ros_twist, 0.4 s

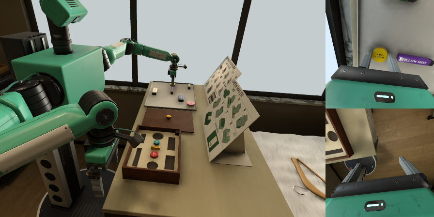R 405 -393 1033, 0 0 -100, 9 -100 0, 110. L 432 765 847, 0 -1 -100, 11 -99 1, 43. Base. Camera 608 -749 1469, -14 86 -49, 98 19 4

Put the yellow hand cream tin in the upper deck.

right_twist: {linear: {x: 0.000, y: 0.000, z: 0.000}, angular: {x: 0.00, y: 0.00, z: 0.00}}
right_gripper: {position: 0.110}
left_twist: {linear: {x: 0.004, y: -0.072, z: 0.104}, angular: {x: 0.00, y: 0.00, z: 0.00}}
left_gripper: {position: 0.038}
cmd_vel: {linear: {x: 0.000, y: 0.000}, angular: {z: 0.000}}
